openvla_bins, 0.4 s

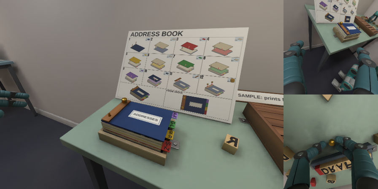R 671 140 188, 1 89 46, -72 -31 62, 22, tips 0 -20 146, 12 19 147, -12 19 146. L -284 23 233, 79 19 58, 57 11 -81, 126, tips 0 75 145, 12 -74 147, -12 -74 147. Base. Head 6 27. Camera 231, 0 -89 -45

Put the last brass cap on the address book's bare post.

128 132 130 128 128 128 39 128 130 128 128 126 129 128 126 128 128 128 128 128 128 128 255 128 128 128 128 128 128 128 128 128 128 128 128 128 128
